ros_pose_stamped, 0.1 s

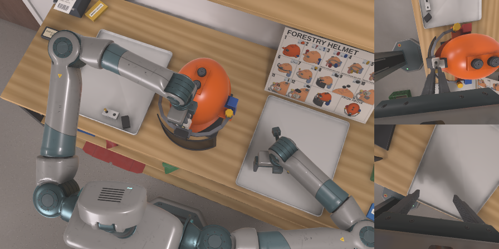R 425 -360 98, 0 0 -100, 25 -97 0, 111. L 451 -28 311, 2 0 -100, 100 -6 2, 9. Base. Camera 28 -255 1657, 28 15 -95, 32 -95 -6
right_pose: {position: {x: 0.4250, y: -0.3605, z: 0.0980}, orientation: {x: -0.992, y: -0.125, z: 0.001, w: 0.000}}
right_gripper: {position: 0.1110}
left_pose: {position: {x: 0.4512, y: -0.0277, z: 0.3110}, orientation: {x: 0.728, y: 0.685, z: 0.009, w: 0.006}}
left_gripper: {position: 0.0092}
base: {forward: 0.0000, left: 0.0000, turn_left: 0.000}

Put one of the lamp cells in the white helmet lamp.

right_pose: {position: {x: 0.4252, y: -0.3603, z: 0.0980}, orientation: {x: -0.992, y: -0.125, z: 0.001, w: 0.000}}
left_pose: {position: {x: 0.4524, y: -0.0274, z: 0.3132}, orientation: {x: 0.728, y: 0.685, z: 0.009, w: 0.006}}
left_gripper: {position: 0.0063}
base: {forward: 0.0000, left: -0.0002, turn_left: 0.000}
